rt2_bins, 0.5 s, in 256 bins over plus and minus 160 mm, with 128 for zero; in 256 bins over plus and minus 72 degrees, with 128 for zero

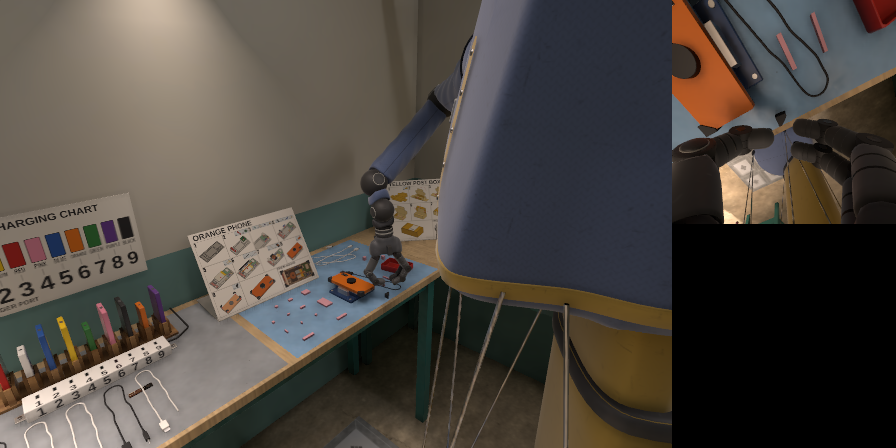R 348 -460 58, -8 1 -100, -87 -49 6, 20, tips 0 -23 158, 15 19 160, -15 19 160. Base. Camera 155 648 676, 30 -89 -33, -95 -30 -5

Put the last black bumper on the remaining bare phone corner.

0 128 128 113 126 122 158 222 128 129 128 128 129 128 128 129 128 128 128 128
